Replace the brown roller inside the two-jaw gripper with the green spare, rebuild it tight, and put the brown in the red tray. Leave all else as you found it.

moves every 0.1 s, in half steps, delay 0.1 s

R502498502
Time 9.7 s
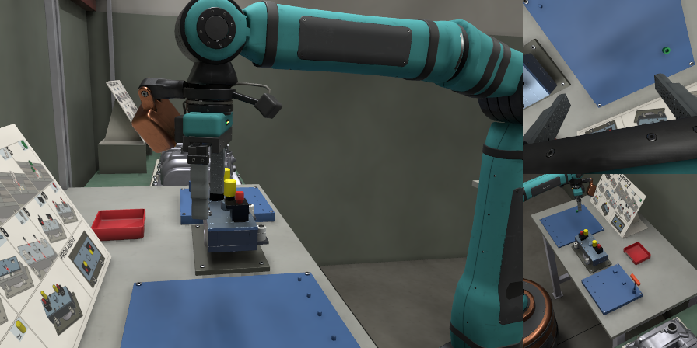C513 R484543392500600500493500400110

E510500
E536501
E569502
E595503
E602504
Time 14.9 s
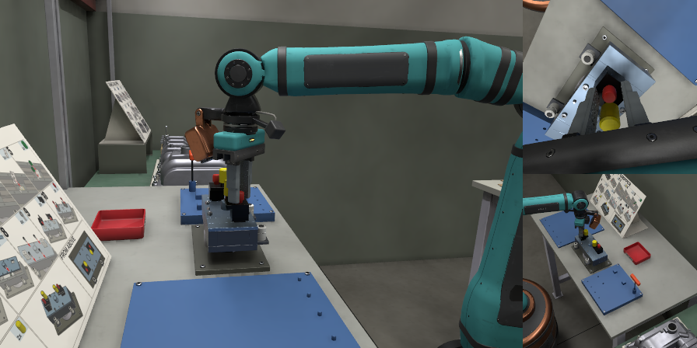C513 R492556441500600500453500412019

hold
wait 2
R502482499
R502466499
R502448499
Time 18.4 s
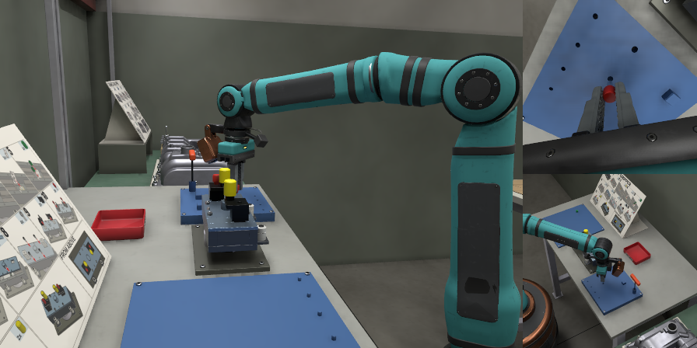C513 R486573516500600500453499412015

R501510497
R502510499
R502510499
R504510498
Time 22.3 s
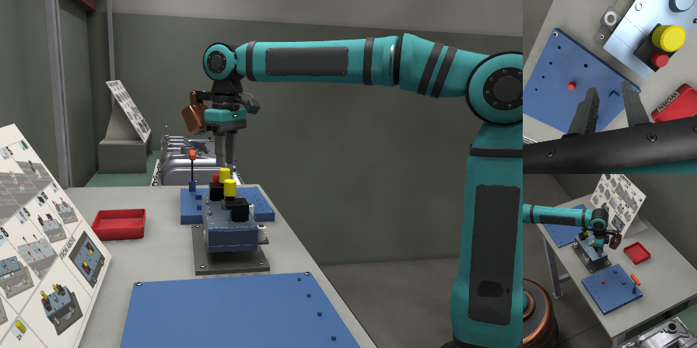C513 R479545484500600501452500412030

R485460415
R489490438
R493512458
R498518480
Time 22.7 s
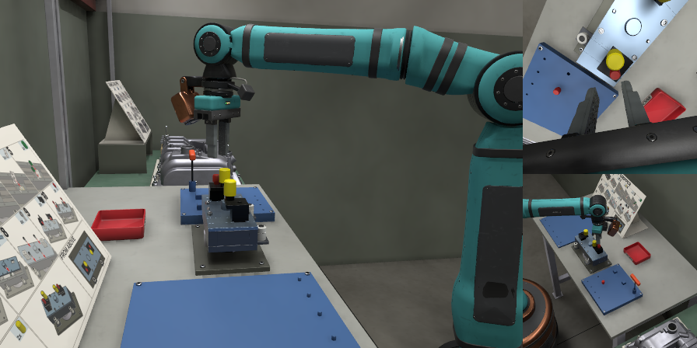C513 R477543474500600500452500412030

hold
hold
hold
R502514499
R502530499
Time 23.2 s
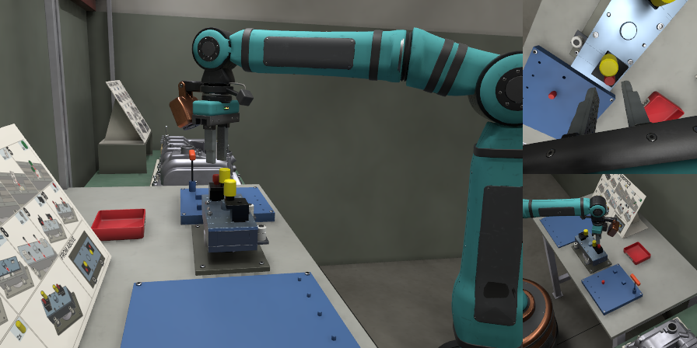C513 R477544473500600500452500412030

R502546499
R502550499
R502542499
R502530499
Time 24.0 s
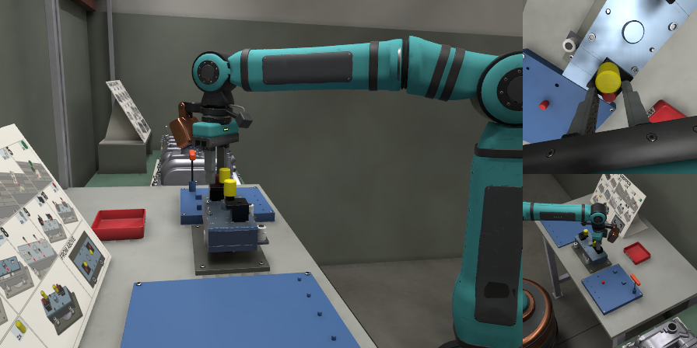C513 R477555473500600500452500412030

hold
hold
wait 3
R502484499
R502468499
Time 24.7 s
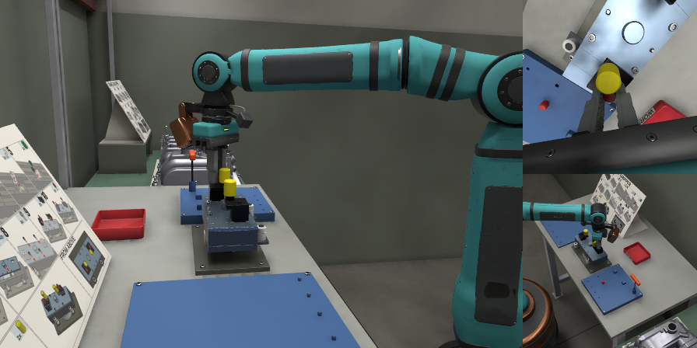C513 R477555473500600500452500412015

R502454499
R502440499
R503428501
R502420504
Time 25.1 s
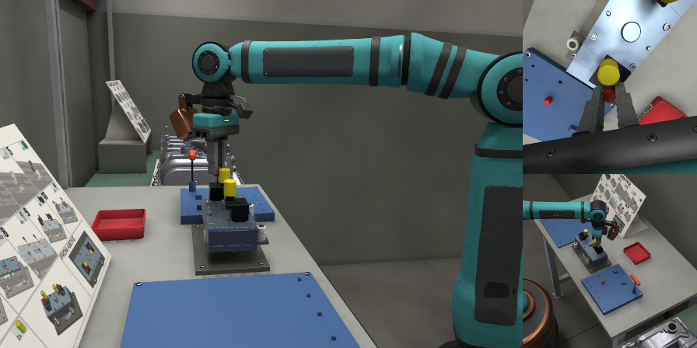C513 R477548473500600500452500412015

R504430507
R508454514
R514496529
R520532544
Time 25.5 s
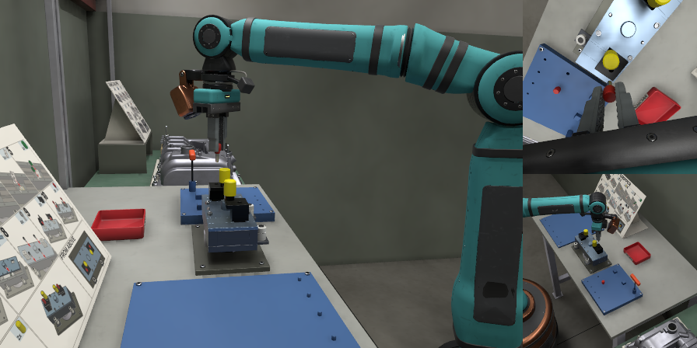C513 R478537476500600500452500412015

R525564559
R528582567
R529590571
R530592572
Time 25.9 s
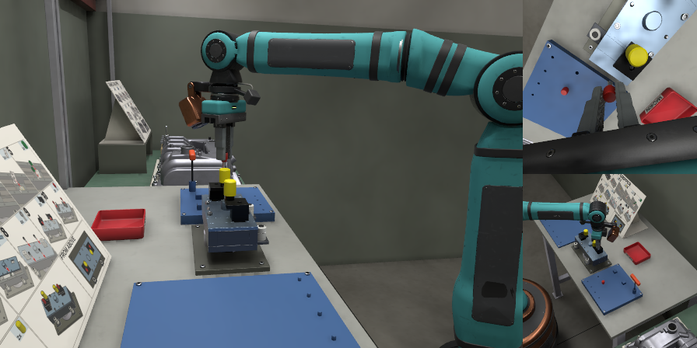C513 R482549486500600499452499412015

R530592570
R529590569
R524576556
R519556542
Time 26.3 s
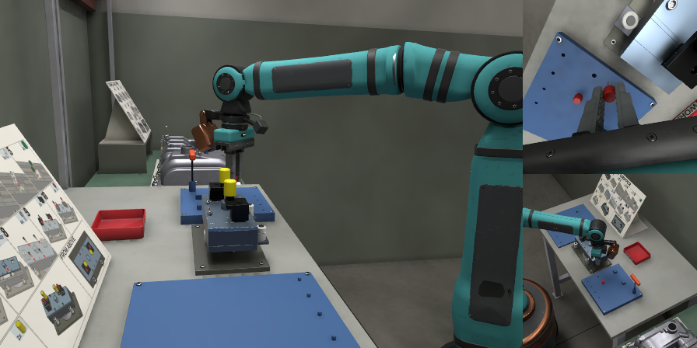C513 R487565498500600499452499412015

R513530523
hold
hold
hold
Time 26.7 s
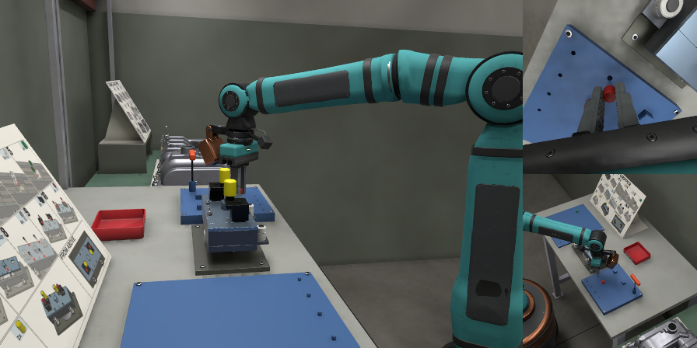C513 R488571503500600500452500412015

hold
R501502497
R501506497
R502510499
R502510499
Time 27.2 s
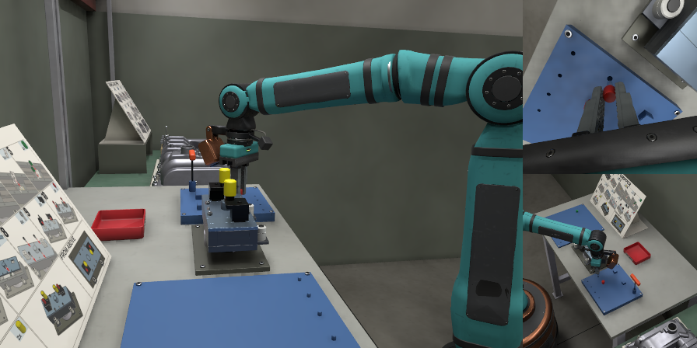C513 R488572502500600500452500412015

R502508499
R501508497
R501508497
R502510499
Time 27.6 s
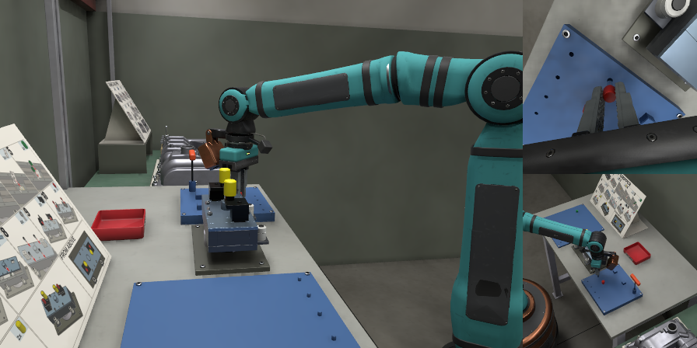C513 R488574502500600500452500412015

R502510499
R502512499
R502512499
R502512499
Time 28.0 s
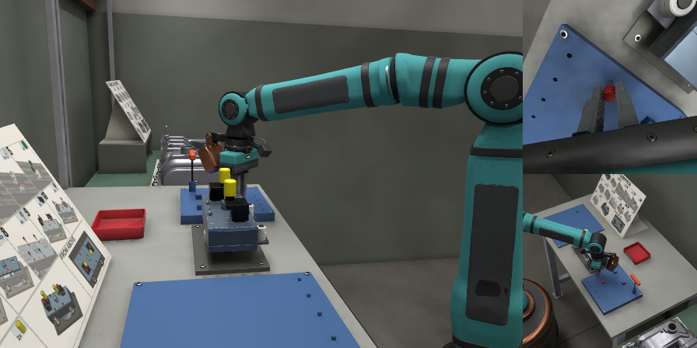C513 R488577502500600500452500412015

R502510499
R501510497
R501510497
R502510499
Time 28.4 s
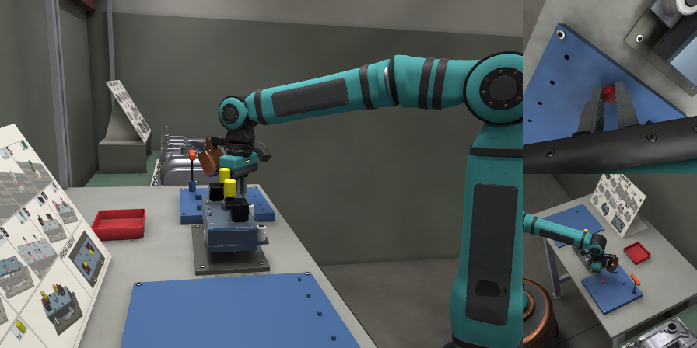C513 R488579502500600500452500412015

R502506499
hold
hold
hold
R504498498500500500515
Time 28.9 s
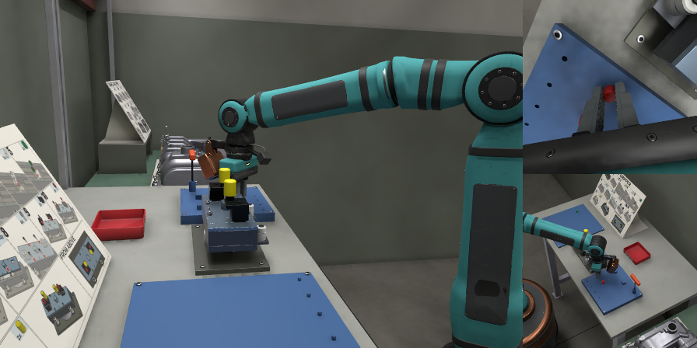C513 R488580503500600500452500412015

hold
hold
hold
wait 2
R501470497
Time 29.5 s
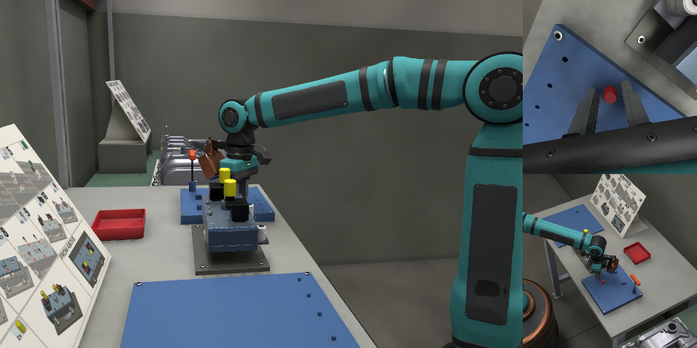C513 R488580503500600500452500412030

R499442494501496502500
R495406482501488502500
R491388466500480500532
R483380450500470500500
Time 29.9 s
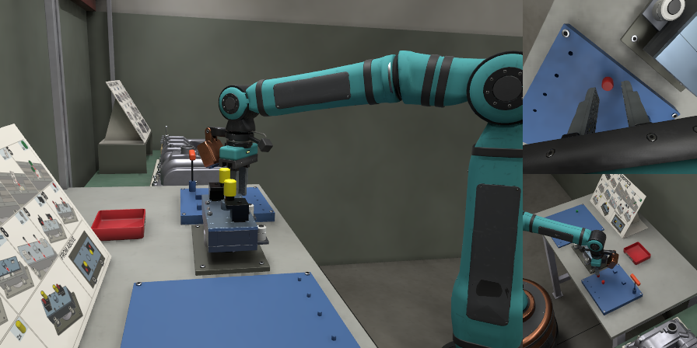C513 R487564499500600500459500409051

R480384439500462500500
R478394433500458500500
R478408431500458500500
R477432432500456500500
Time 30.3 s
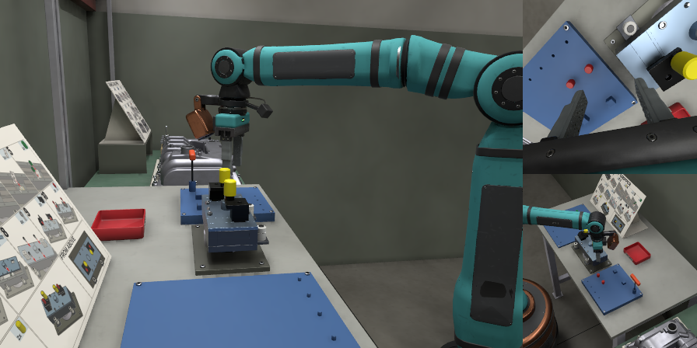C513 R483546488499600501483500401062

R475456430500456500500
R476478429500454498500
R476492431498456500500
R480502442498464500500
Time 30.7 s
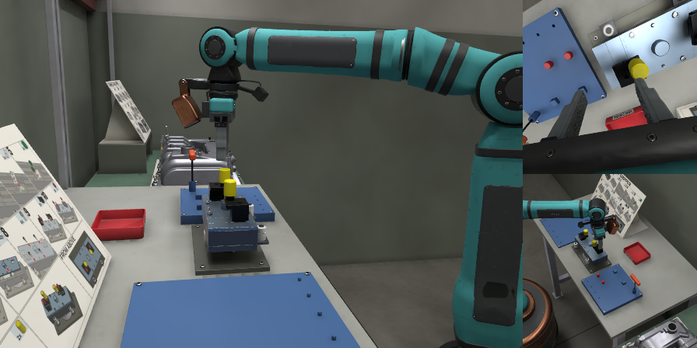C513 R479543477500600501508501400062

R487506457498474500500
R495506475500484500500
hold
hold
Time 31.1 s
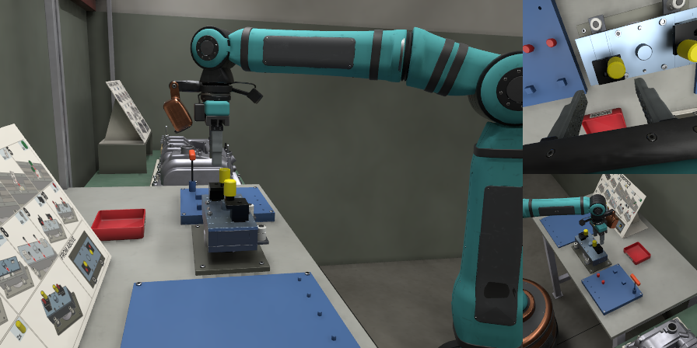C513 R477544471500600501520501402062

hold
R500498500
hold
hold
hold
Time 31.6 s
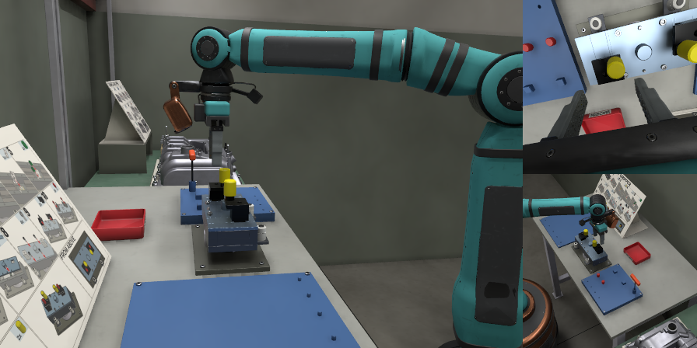C513 R477544472500600500520500402062

R502498500
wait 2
R502520500
R502542500
R500568500
R500574498
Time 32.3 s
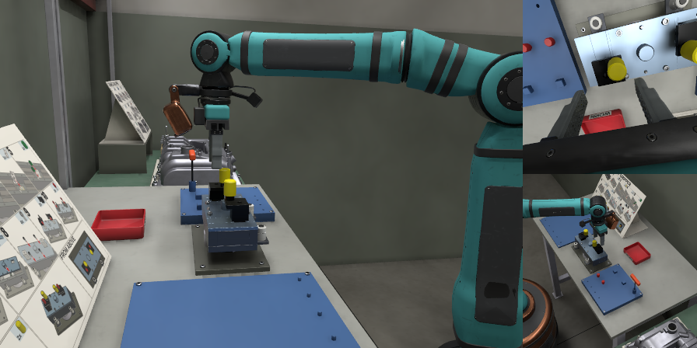C513 R477550472500600500520500402062

R502566498
R502546498
hold
R502506498
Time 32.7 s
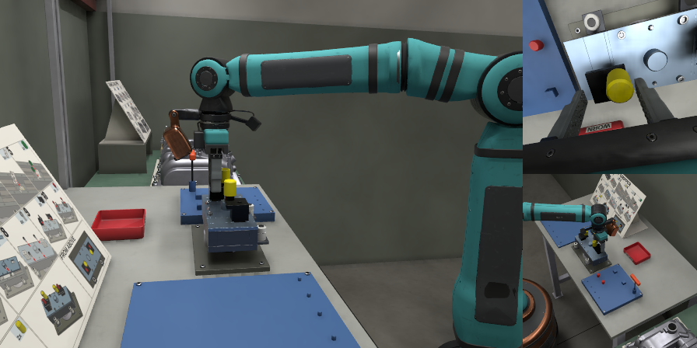C513 R476560472500600500520500402062

hold
R502498498500502500460
R502498500500502500460
R502498500500500500460
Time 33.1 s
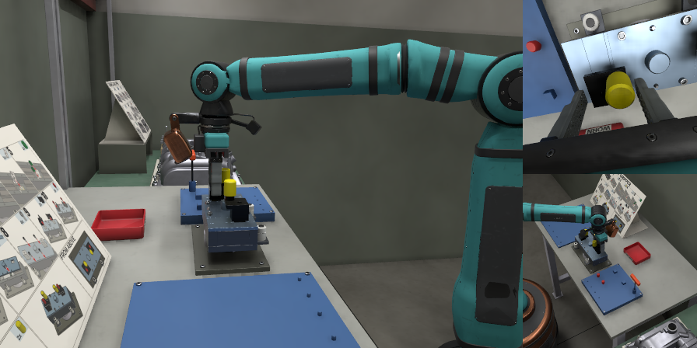C513 R477560472500600500519500402045

R502498500500500500490
R502498498500500500490
R502498498500500500490
hold
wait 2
